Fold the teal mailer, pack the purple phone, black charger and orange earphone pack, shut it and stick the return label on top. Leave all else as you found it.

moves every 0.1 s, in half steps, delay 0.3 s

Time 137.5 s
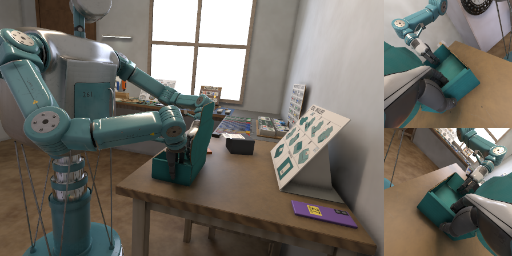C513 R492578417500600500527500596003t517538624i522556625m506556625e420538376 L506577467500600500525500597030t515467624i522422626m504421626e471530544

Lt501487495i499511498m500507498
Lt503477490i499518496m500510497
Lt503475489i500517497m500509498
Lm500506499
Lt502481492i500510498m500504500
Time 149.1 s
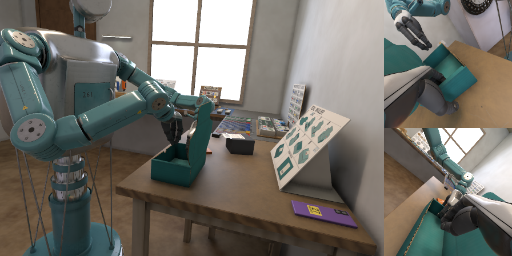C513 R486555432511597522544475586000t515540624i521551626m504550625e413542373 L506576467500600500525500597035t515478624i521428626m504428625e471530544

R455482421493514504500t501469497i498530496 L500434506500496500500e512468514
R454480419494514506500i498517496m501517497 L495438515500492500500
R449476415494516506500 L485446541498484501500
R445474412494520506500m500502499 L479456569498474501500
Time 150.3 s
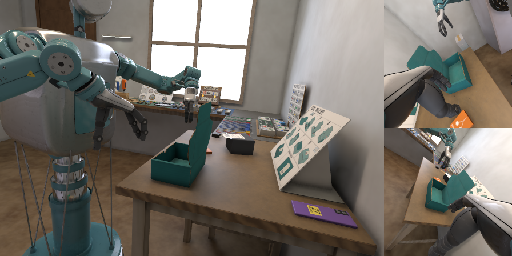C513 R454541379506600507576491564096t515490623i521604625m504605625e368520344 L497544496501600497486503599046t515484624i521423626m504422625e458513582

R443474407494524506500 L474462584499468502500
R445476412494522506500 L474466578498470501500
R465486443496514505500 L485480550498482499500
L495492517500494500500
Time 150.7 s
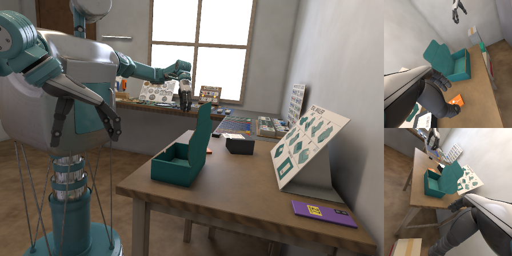C513 R442535360503600503586496551096t515490623i521604625m504605625e356518345 L491536514502600496463504593046t515484624i521423626m504422625e440499598

hold
hold
R498500499
R498504499 L500504500
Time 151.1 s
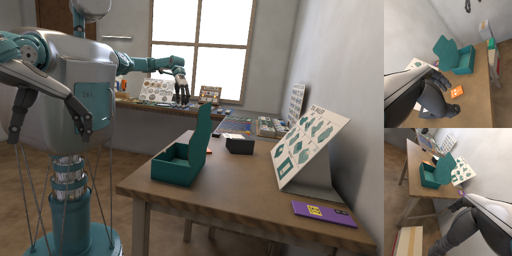C513 R436532350500600500590499544096t515490623i521604625m504605625e355520346 L488532522503600495453505588046t515484624i521423626m504422625e432490601

R502516499499500502500e506518500 L502516501e502510501
R502530499e512538502 L502530501e502520499
R502542499e511554504 L502542499e502524499
R502550501e509560505 L502550501501500502500e502524499
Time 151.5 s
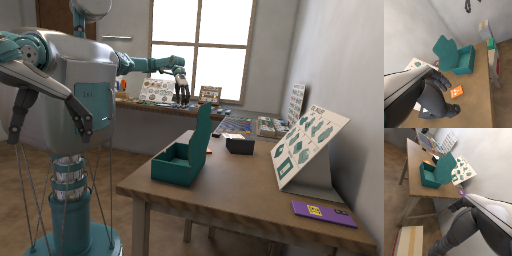C513 R436533350500600500590500544096t515490623i521604625m504605625e355521346 L489532522503600495453505588046t515484624i521423626m504422625e432491601

R500554500e509564505 L500554500e501524498
R500550500e511562504 L500550500e498524499
R500544500e512558502 L500544500e498522499
R500544500e512556502 L500544500e499520498
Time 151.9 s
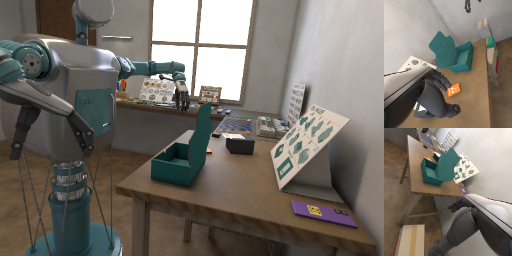C513 R436543350499600500590501544096t515490623i521604625m504605625e357534347 L489542522501600496453504588046t515484624i521423626m504422625e433496601

R500546500e510556503 L502548501e499520498
R500546500e510554503 L500544500e497520497
R500542500e510552501 L500542500e497518495
R500542500e512554502 L500544500e497520495
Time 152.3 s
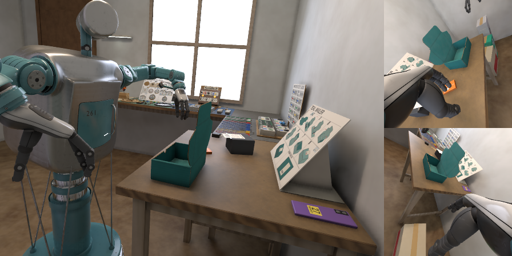C513 R436553350499600500590501544096t515490623i521604625m504605625e360546348 L489552522501600496453504588046t515484624i521423626m504422625e433501601

R500544500e511554504 L498544499e495522494
R500540500e510552501 L498538499e494520494
R498530501e513548498 L498530501e492520493
R498518501e511534497 L499518502499500498500e490516497
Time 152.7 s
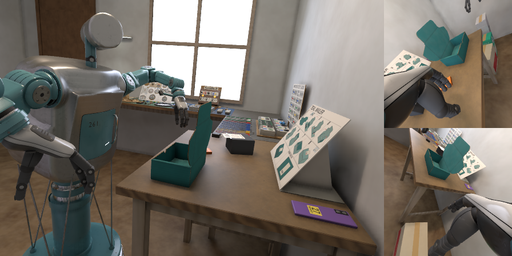C513 R436562350499600500590501544096t515490623i521604625m504605625e362558349 L489562522501600496453504588046t515484624i521423626m504422625e432505599

hold
L498500499
R500500500
hold
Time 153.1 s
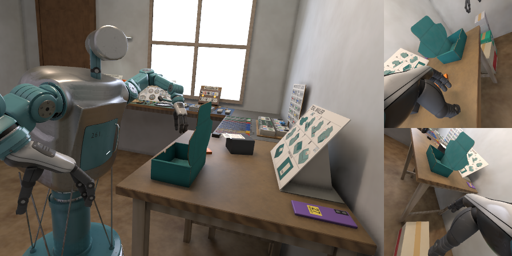C513 R436567350500600500590500544096t515490623i521604625m504605625e364565348 L489567522503600495453505588046t515484624i521423626m504422625e430508599

hold
hold
B500498504
R500502500 B501494512
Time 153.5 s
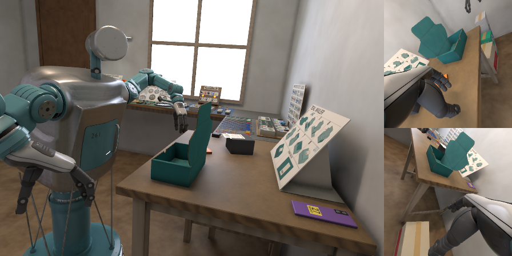C513 R436567350499600500590501544096t515490623i521604625m504605625e364565348 L489567522503600495453505588046t515484624i521423626m504422625e430508599

L500500500 B502490522
L500500500 B503486532
B504482542
B505478550
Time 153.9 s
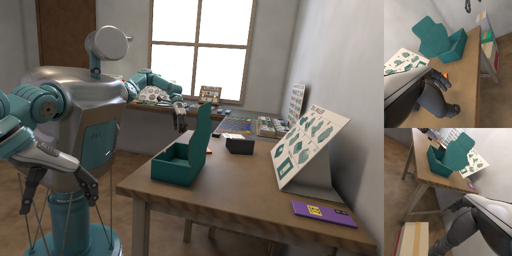C513 R442567350499600500588501548096t515490623i521604625m504605625e368565346 L486567525503600496448505586046t515484624i521423626m504422625e426508598

B506475557
B506473564
B507471569
B508469573
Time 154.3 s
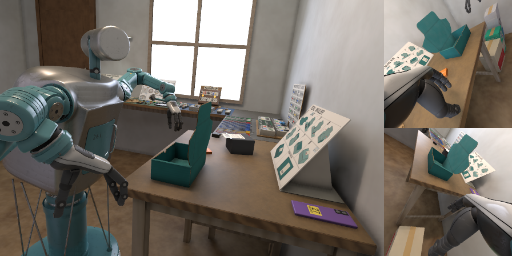C513 R458567352499600500580501560096t515490623i521604625m504605625e388565337 L478567531503600496437505578046t515484624i521423626m504422625e406508595

B508467576
B508467577
B509467577
B509467576
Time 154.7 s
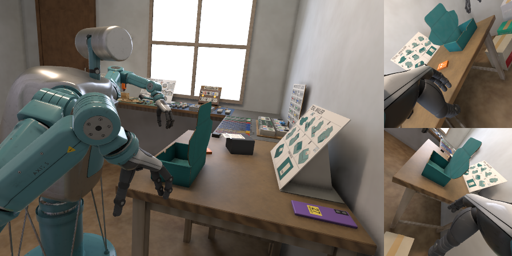C513 R485567360499600500565501576096t515490623i521604625m504605625e419565330 L463567540504600497421505561046t515484624i521423626m504422625e379508586

B508469573
B507471568
B506473563
B506475558
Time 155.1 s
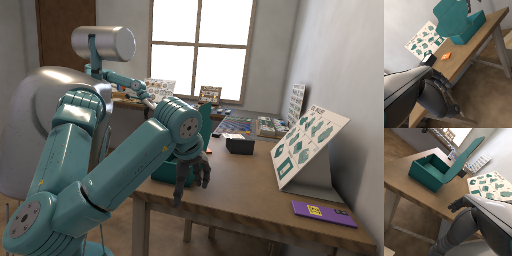C513 R509568375499600499545501589096t515490623i521604625m504605625e453565330 L447567544505600498409505541046t515484624i521423626m504422625e354508570

B505478550
B504482541
B503486532
B502490523
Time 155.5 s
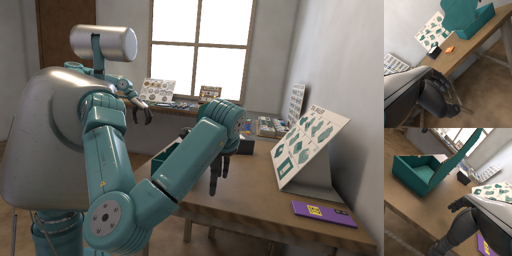C513 R527568392499600499526501596096t515490623i521604625m504605625e478565336 L432567545505600499403505522046t515484624i521423626m504422625e337508553

B501495513
hold
hold
hold
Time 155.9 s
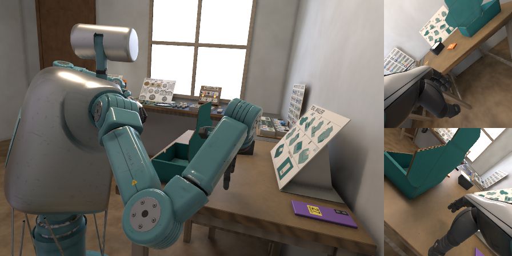C513 R531568398499600499520501598096t515490623i521604625m504605625e488565340 L427567545505600499401505516046t515484624i521423626m504422625e331508546

hold
hold
R544502493499502498500
R590502488500504494500
R610504483499504491500
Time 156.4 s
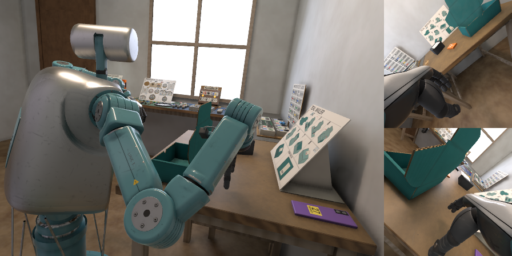C513 R531567398500600499521501598096t515490623i521604625m504605625e488565340 L427567545505600499402505517046t515484624i521423626m504422625e331508546

R610504483499504491500
R609502485499504491500
R605502486499504491500
R588502487499504491500
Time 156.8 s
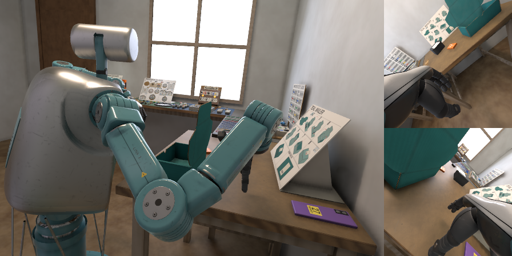C513 R549568395503600499523500597096t515490623i521604625m504605625e496556340 L427567545505600499402505516046t515484624i521423626m504422625e331508546

R570502490498504493500
R560500489500504494500
R562502488500504494500e529498530
R569506486500504494500e544530553
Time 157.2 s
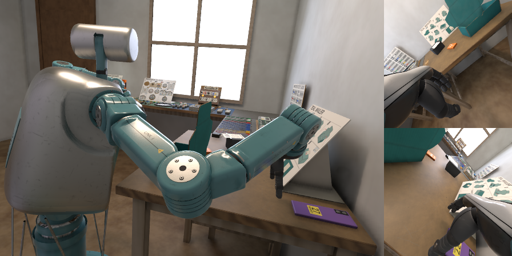C513 R569569392508600497525501597096t515490623i521604625m504605625e503541341 L427567545505600499402505516046t515484624i521423626m504422625e331508546

R577508488499502496500
R574512485
R563512486
R536508490
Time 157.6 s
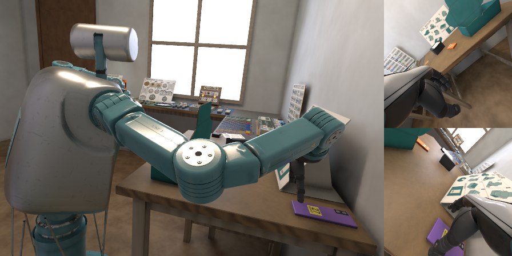C513 R583570389511599497528500596096t515490623i521604625m504605625e511544351 L427567545505600499402505516046t515484624i521423626m504422625e331508546

R513504498
hold
hold
hold
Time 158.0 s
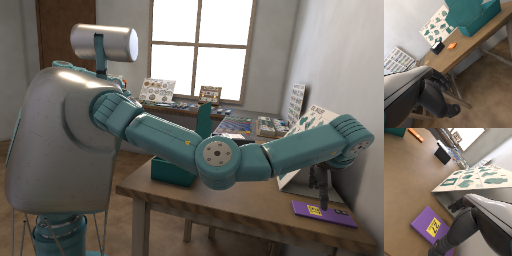C513 R594571387511599497528500596096t515490623i521604625m504605625e517543360 L427567545505600499402505516046t515484624i521423626m504422625e331508546

R502514499
R504528499
R504536501
R504536501
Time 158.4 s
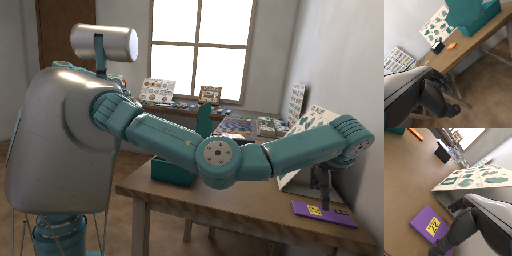C513 R594572387512599497528500596096t515490623i521604625m504605625e517543360 L427567545505600499402505516046t515484624i521423626m504422625e331508546

R504536499500498500500
R504532499
R502520501
hold
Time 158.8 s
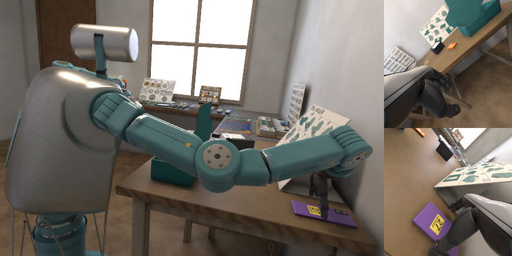C513 R595579387512599497528500596096t515490623i521604625m504605625e517546361 L427567545505600499402505516046t515484624i521423626m504422625e331508546

R500500500
hold
hold
Rt500508501i500495501m500495500
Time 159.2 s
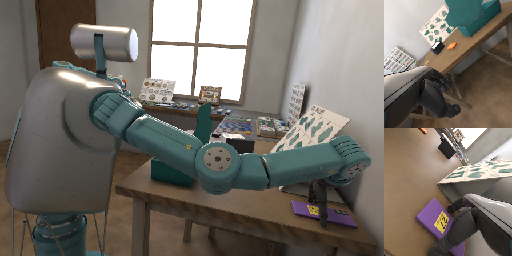C513 R595583387512599497527500596096t515490623i521604625m504605625e517547361 L427567545505600499402505516046t515484624i521423626m504422625e331508546

hold
Rt500507500i500495500m500495500
Rt500505500i500496500m500495500
Rt500505500i500496500m500495500
Rt500506500i500496500m500495500
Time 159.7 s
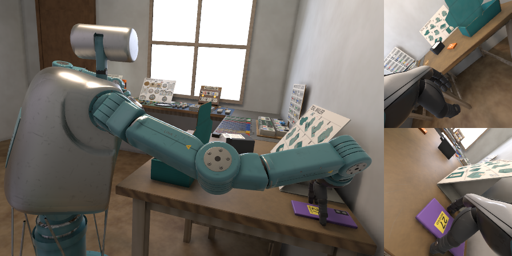C513 R595583387512599497527500596087t515497624i521598626m504600625e517547361 L427567545505600499402505516046t515484624i521423626m504422625e331508546

Rt500506500i500496500m500495500
Rt500506500i500497500m500495500
Rt500506500i500497500m500495500
Rt499500500i500496500m500495500
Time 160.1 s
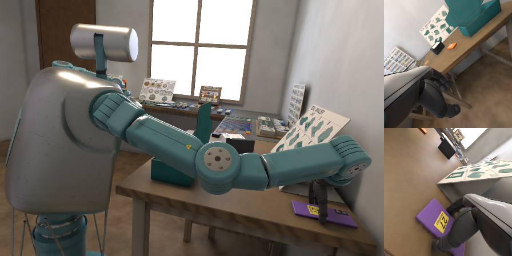C513 R595583387512599497527500596074t516504624i521593626m504594625e517547361 L427567545505600499402505516046t515484624i521423626m504422625e331508546

Rm499500500
Rt500507500i500498500m500499500
Rt501519499i500493500m500496499
Rt502528497i500487500m500492499
